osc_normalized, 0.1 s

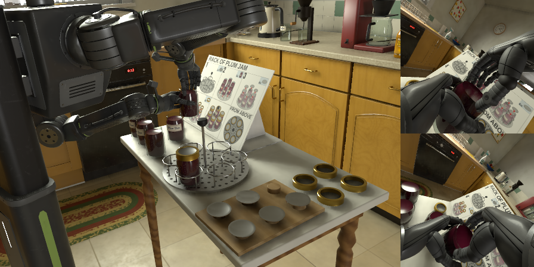R 465 -50 215, 0 0 -100, 87 50 0, 51, tips 13 8 105, 18 71 105, 3 72 105, -11 67 102, -23 67 92. L 478 -61 178, 66 -73 -18, -74 -67 1, 66, tips 13 3 104, 17 -74 105, 3 -77 105, -11 -77 102, -23 -81 89. Base. Camera -354 -848 532, 68 62 -39, 65 -75 -7

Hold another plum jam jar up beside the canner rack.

[0.000, 0.000, 0.000, 0.000, 0.000, 0.000, 0.09, 0.000, 0.000, 0.000, 0.000, 0.000, 0.000, 0.000, 0.000, 0.000, 0.000, 0.000, 0.000, 0.000, 0.000, 0.000, 0.000, 0.000, 0.000, 0.000, 0.000, 0.000, -0.51, 0.000, 0.000, 0.000, 0.000, 0.006, 0.000, 0.000, 0.010, 0.000, 0.000, 0.011, 0.000, 0.000, 0.000, 0.000, 0.000, 0.000, 0.000]
